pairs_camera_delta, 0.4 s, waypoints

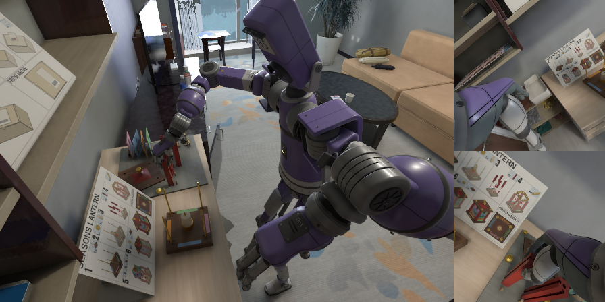R -283 62 1115, 4 77 63, -96 20 -18, 18, tips 15 32 124, 23 65 125, 6 65 125, -10 42 57. L 85 197 433, 4 77 63, 97 -17 15, 96, tips 15 12 123, 21 -106 124, 4 -106 125, -13 -107 122. Base. Camera 893, -4 -77 -63

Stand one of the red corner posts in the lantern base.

R: position x=-1 y=-23 z=-19 grip=-15 thumb thumb_x=+3 thumb_y=+25 thumb_z=-10 index index_x=-2 index_y=-13 index_z=-4 middle middle_x=+0 middle_y=-13 middle_z=-5 ring ring_x=+0 ring_y=+1 ring_z=-1 | L: position x=+0 y=+0 z=+0
